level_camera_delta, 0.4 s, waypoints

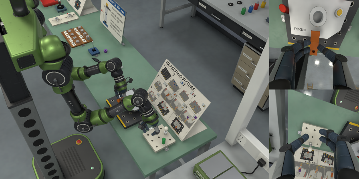R 82 1217 852, 0 100 0, -78 0 62, 28, tips 0 -23 146, 12 22 146, -12 22 147. L -79 1249 1118, 0 100 0, 54 0 -84, 17, tips 0 17 144, 12 -17 147, -12 -17 146. Base. Camera 1367, 0 72 69, 100 0 0

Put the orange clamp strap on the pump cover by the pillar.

R500500500500500500499t500500500i500500500m500500500 L499507490500501500485t500487495i500512496m500512496 B500500500
